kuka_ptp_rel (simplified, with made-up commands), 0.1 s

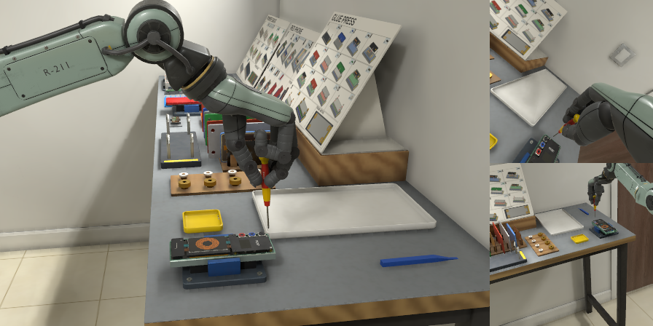R joints 25 10 98 5 -64 -7, 630 -210 149, 11 -3 -99, 94 -31 12, 1, tips 21 45 149, 31 67 150, 8 62 150, -13 51 69. Torso joints 824. Base. Camera 245 -787 425, 49 80 -35, 85 -52 0

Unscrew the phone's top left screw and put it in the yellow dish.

PTP_REL {A1 -2.08, A2 -0.07, A3 0.05, A4 -5.95, A5 -0.64, A6 8.18}
GRIP(0.0)
